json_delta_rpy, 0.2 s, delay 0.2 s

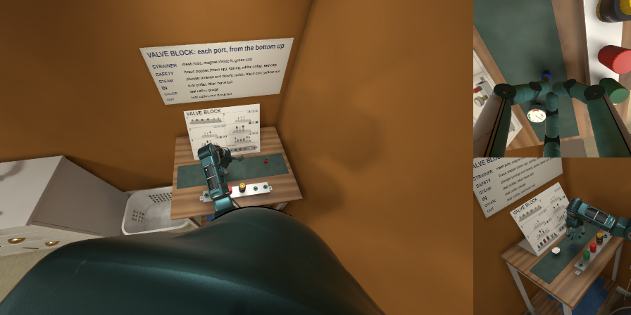R 455 225 99, -1 -1 -100, -96 28 1, 5, tips 0 -13 149, 8 5 148, -9 5 148. Base. Head 20 57. Camera 96 24 844, 51 18 -84, 34 -94 0

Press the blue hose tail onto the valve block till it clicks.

{"arm": {"position": {"x": 0.8, "y": 1.1, "z": -0.9}, "rotation": {"roll": 0.1, "pitch": 0.0, "yaw": 0.5}, "grip": 0.14}}
